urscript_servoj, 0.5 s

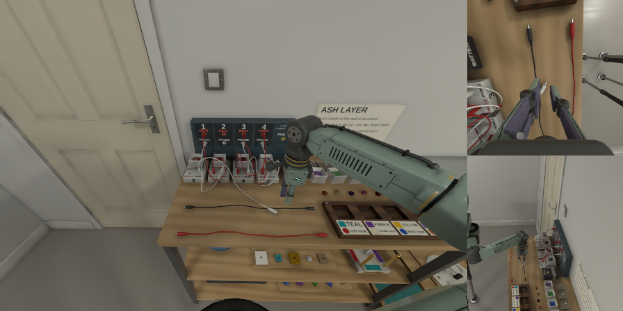R joints 85 110 -81 116 111 -91 129, 608 -176 902, -2 -3 -100, -99 12 2, 18. Torso joints 593. Base. Camera 243 2 1338, 81 1 -59, 2 -100 0
servoj([1.4802, 1.9112, -1.4092, 2.0160, 1.9325, -1.5969, 2.2516])
rq_move(218)
set_torso([0.593])
set_base([0.000, 0.000, 0.0000])

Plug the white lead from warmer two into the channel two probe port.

servoj([1.5165, 1.9190, -1.4855, 2.0447, 1.9018, -1.5130, 2.5456])
